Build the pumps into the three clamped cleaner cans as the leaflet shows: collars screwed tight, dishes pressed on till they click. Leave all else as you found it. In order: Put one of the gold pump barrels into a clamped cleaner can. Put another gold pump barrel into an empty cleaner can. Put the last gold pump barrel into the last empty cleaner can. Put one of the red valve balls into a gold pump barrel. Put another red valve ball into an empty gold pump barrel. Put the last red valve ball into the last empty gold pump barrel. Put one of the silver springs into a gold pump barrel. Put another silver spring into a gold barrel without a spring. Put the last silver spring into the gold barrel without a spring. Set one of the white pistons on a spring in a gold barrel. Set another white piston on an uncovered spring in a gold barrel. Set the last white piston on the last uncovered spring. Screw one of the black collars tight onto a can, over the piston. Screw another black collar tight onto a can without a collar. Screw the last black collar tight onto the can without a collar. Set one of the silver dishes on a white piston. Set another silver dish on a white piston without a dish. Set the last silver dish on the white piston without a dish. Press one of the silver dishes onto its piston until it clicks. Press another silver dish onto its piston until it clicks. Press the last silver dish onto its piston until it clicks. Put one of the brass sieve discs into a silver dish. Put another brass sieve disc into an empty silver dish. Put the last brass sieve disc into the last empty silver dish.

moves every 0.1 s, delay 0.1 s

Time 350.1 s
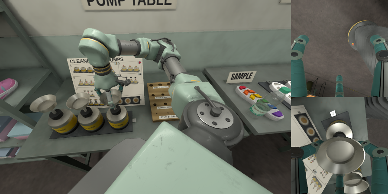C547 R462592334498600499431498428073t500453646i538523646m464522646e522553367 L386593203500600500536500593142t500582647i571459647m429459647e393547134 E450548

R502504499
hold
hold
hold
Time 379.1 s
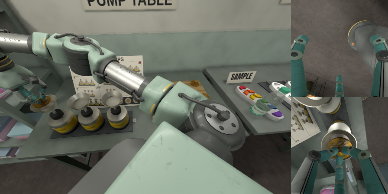C547 R387583326500600500431500428008t500489646i511506646m490506647e458537327 L387593203500600500536500593142t500582647i571459647m429459647e394547134 E450548

hold
R503505501
R503512501
R503514501
R503512501
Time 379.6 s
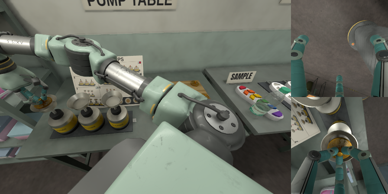C547 R388586327500600500431500428008t500489646i511506646m490506647e458538327 L387593203500600500536500593142t500582647i571459647m429459647e394547134 E450548

R503507501
R503505500
R503504499
R502504499
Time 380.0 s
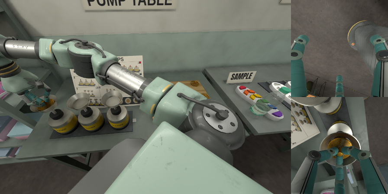C547 R388589327500600500431500428008t500489646i511506646m490506647e458540328 L387593203500600500536500593142t500582647i571459647m429459647e394547134 E450548

R502505500
R502505500
hold
hold
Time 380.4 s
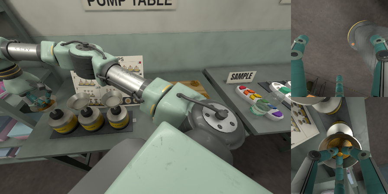C547 R388591327500600500431500428008t500489646i511506646m490506647e458542329 L387593203500600500536500593142t500582647i571459647m429459647e394547134 E450548

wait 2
Rt500505498i495497497m506497497
Rt500499500i499500500m501500500
Rt500498500i501501500m499501500
Rt500497500i502501500m497501500
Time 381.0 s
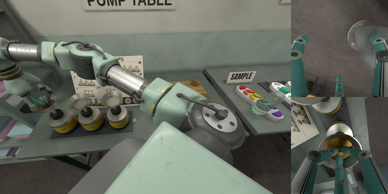C547 R388591327500600500431500428009t500488647i512507647m489506647e458542329 L387593203500600500536500593142t500582647i571459647m429459647e394547134 E450548

Rt500497500i503502500m497502500
Rt500492500i507504500m493504500
Rt500491500i507504500m492505500
hold
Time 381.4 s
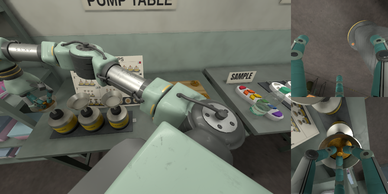C547 R388591327500600500431500428021t500482647i516509647m484509647e458542329 L387593203500600500536500593142t500582647i571459647m429459647e394547134 E450548

Rt500496500
hold
R503493500
R503484500
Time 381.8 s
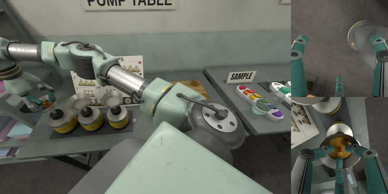C547 R388591327500600500431500428031t500476647i520512647m479512647e458542329 L387593203500600500536500593142t500582647i571459647m429459647e394547134 E450548

R507472501
R515464503
R529462506
R546467511
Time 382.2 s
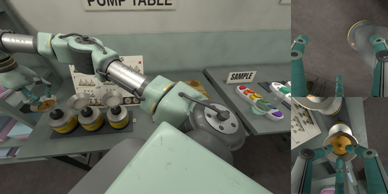C547 R390583327500600500431500428032t500476647i520512647m479512647e459537329 L387593203500600500536500593142t500582647i571459647m429459647e394547134 E450548

R560475514e545495548
R568484516
R571491517
R572497517
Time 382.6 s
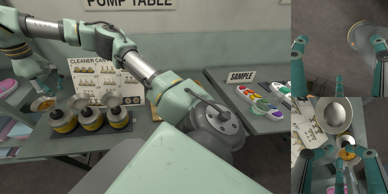C547 R408575332499600500431500428032t500476647i520512647m479512647e473534344 L387593203500600500536500593142t500582647i571459647m429459647e394547134 E450548

R572501516
R572504516
R572506516
R571507517
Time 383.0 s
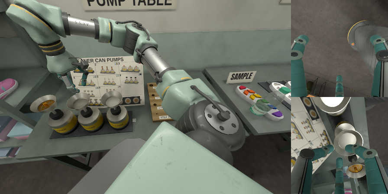C547 R431575337499600501431500428032t500476647i520512647m479512647e493536358 L387593203500600500536500593142t500582647i571459647m429459647e394547134 E450548

R571508517
R571509517
R571510516
R570511516
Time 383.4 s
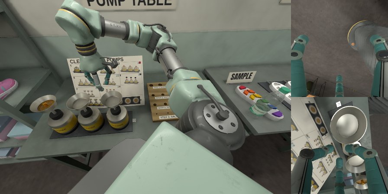C547 R454578343499600500431500428032t500476647i520512647m479512647e514540366 L386593203500600500536500593142t500582647i571459647m429459647e394547134 E450548

R570512516
R570512516
R569512516
R569513516
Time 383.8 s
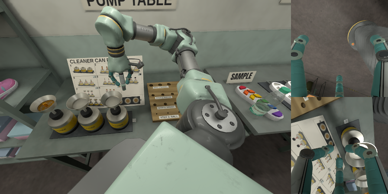C547 R477582348499600500431500428032t500476647i520512647m479512647e538544368 L386593203500600500536500593142t500582647i571459647m429459647e393547134 E450548

R569514516
R569514516
R569514515
R569514515
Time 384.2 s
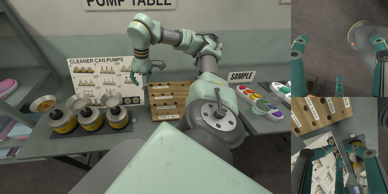C547 R499587354500600500431500428032t500476647i520512647m479512647e564547362 L386593203500600500536500593142t500582647i571459647m429459647e393547134 E450548

R569515515
R568515516
R568516515
R568516515
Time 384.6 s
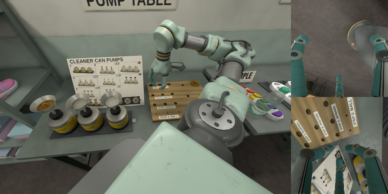C547 R522593360500600500431500428032t500476647i520512647m479512647e587548349 L386593203500600500536500593142t500582647i571459647m429459647e393547134 E450548

R569516515
R568516515e541498452
R568517515e533497455
R568517516e528498458
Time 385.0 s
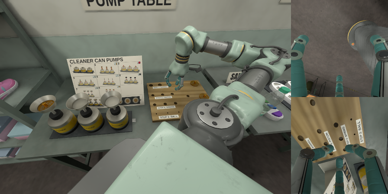C547 R544599365500600500431500428032t500476647i520512647m479512647e604547333 L386593203500600500536500593142t500582647i571459647m429459647e393547134 E450548

R568518515e523498462
R567519515e519499466
R567520515e515499471
R567522515e511501477
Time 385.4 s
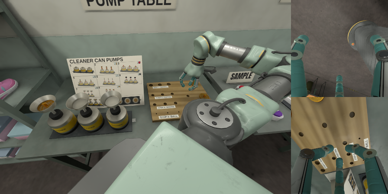C547 R566605371500600500431499428032t500476647i520512647m479512647e613547319 L386593203500600500536500593142t500582647i571459647m429459647e392547135 E450548

R566523515e509504481
R566524514
R563527514
R561531513
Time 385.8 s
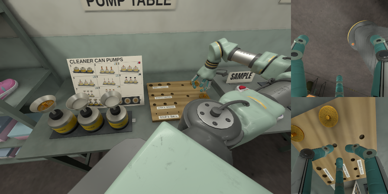C547 R588613376499600500431499428032t500476647i520512647m479512647e616548312 L386593203500600500536500593142t500582647i571459647m429459647e392547135 E450548

R550532511
R536530507
R521523504
R510513501
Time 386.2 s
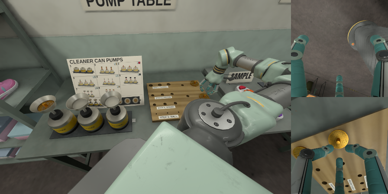C547 R604624380499600500431499428032t500476647i520512647m479512647e616551312 L386593203500600500536500593142t500582647i571459647m429459647e392547135 E450548

hold
hold
hold
hold
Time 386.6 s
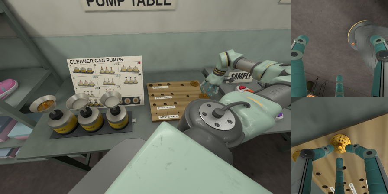C547 R605627380500600500431500428032t500476647i520512647m479512647e616552312 L386593203500600500536500593142t500582647i571459647m429459647e392547135 E450548

R500499499
R499499499e500504500
R498499499
R498499498
hold
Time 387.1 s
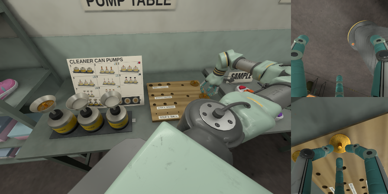C547 R605626380500600500431500428032t500476647i520512647m479512647e616552312 L386593203500600500536500593142t500582647i571459647m429459647e392547135 E450548

hold
hold
R501510499t500504500i497498500m504498500
R502521499t500505500i495497500m505497500
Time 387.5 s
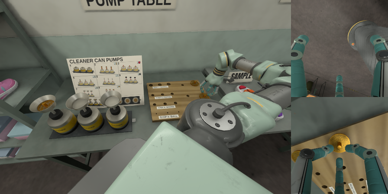C547 R605626380500600500431500428032t500476647i520512647m479512647e616552312 L386593203500600500536500593142t500582647i571459647m429459647e392547135 E450548

R502523499t500505500
R501516499t500505500i495497500m505497500
Rt500505500i495497500m505497500
Rt500505500i495497500m505497500
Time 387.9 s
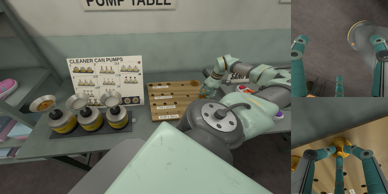C547 R605633380500600500431500428019t500482647i515509647m485509647e616555313 L386593203500600500536500593142t500582647i571459647m429459647e392547135 E450548

Rt500505500i495497500m505497500
Rt500505500i495497500m505497500
Rt500501500i498499499m502499499
Rt500503498i494497497m506497497
Rt500507496i490495494m510494494
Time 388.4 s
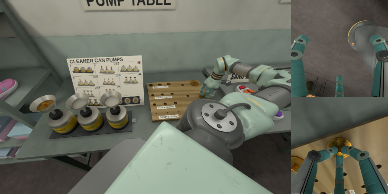C547 R605633380500600500431500428010t500486647i511506647m489506648e616555313 L386593203500600500536500593142t500582647i571459647m429459647e392547135 E450548

Rt500509495i488493493m512493493
hold
R500497499
R500491499
R500482499
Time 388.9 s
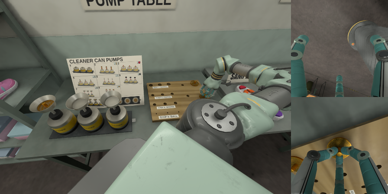C547 R605633380500600500431500428008t500488646i510506647m489506647e616555313 L386593203500600500536500593142t500582647i571459647m429459647e392547135 E450548

R496467498e502488497
R490452496e503480495 Le500499501
R477440492e502475494 Le500499499
R464434489e501472496
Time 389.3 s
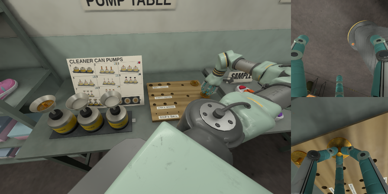C547 R604625380500600500431500428008t500488646i510506647m489506647e616552311 L386593203500600500536500593142t500582647i571459647m429459647e392547135 E450548

R450437485e499476500
R440443482e497480504
R433452480e494485511
R429459479e491489518
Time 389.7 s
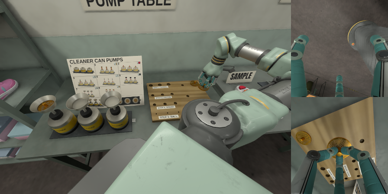C547 R590605376500600500431501428008t500488646i510506647m489506647e616544311 L386593203500600500536500593142t500582647i571459647m429459647e392547135 E450548

R426465478e487496527
R424469477
R422473477
R421476477
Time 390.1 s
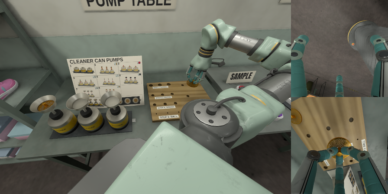C547 R565593369501600500431501428008t500488646i510506647m489506647e613541318 L386593203500600500536500593142t500582647i571459647m429459647e392547135 E450548

R420479477
R420481477
R420483477
R420485477
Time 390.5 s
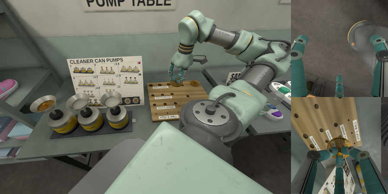C547 R539585362501600500431501428008t500488646i510506647m489506647e602543335 L386593203500600500536500593142t500582647i571459647m429459647e392547135 E450548

R420487476
R419488476e410516557 Le501500500
R419488476e407505547 Le501500500
R418488476e406492536
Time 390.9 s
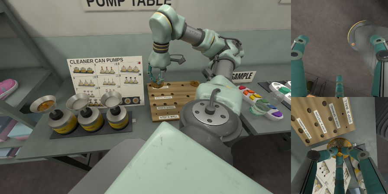C547 R512581354500600500431500428008t500488646i510506647m489506647e577549356 L386593203500600500536500593142t500582647i571459647m429459647e393547134 E450548

R419488476e407484526
R419489476e409481517
R419491476e410483509
R419492476e411487502
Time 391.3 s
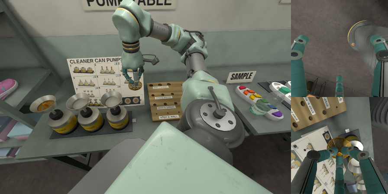C547 R485578347501600500431501428008t500488646i510506647m489506647e546545367 L386593203500600500536500593142t500582647i571459647m429459647e393547134 E450548

R419494476
R419496477
R419499477
R421502477
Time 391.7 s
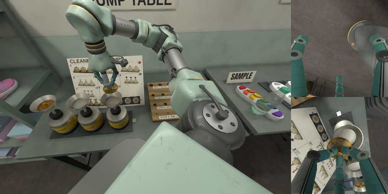C547 R458575339501600500431501428008t500488646i510506647m489506647e517541366 L386593203500600500536500593142t500582647i571459647m429459647e393547134 E450548

R426507478
R434514481
R452519486
R471521492
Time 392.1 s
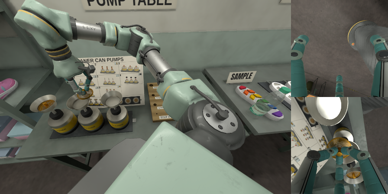C547 R432578332501600500431501428008t500488646i510506647m489506647e493540359 L387593203500600500536500593142t500582647i571459647m429459647e394547134 E450548

R488515497
hold
R501502500
hold
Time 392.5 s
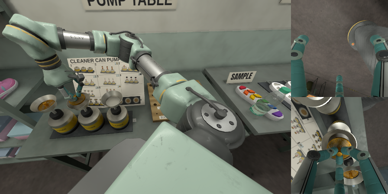C547 R424583330501600500431501428008t500488646i510506647m489506647e487544356 L387593203500600500536500593142t500582647i571459647m429459647e394547134 E450548

hold
R501498500
R502501500
R503507501i490492493m511493493
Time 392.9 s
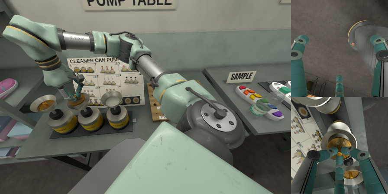C547 R424584330500600500431500428008t500488646i510506647m489506647e487544356 L387593203500600500536500593142t500582647i571459647m429459647e394547134 E450548

R504512501
R504512501
R503509500
R502506500
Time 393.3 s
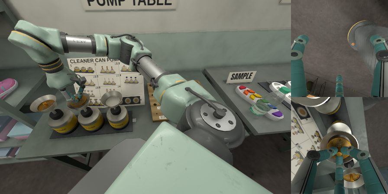C547 R424587330500600500431500428008t500487646i511505646m490505646e487546356 L387593203500600500536500593142t500582647i571459647m429459647e394547134 E450548

R501504500
R501504500
R502505500
R502505500
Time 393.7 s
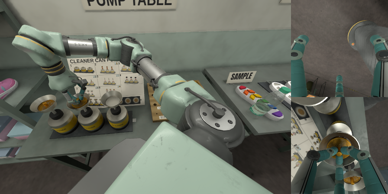C547 R424589330500600500431500428008t500487646i511505646m490505646e487548356 L387593203500600500536500593142t500582647i571459647m429459647e394547134 E450548

R502504500i489494494m510494494
hold
hold
hold
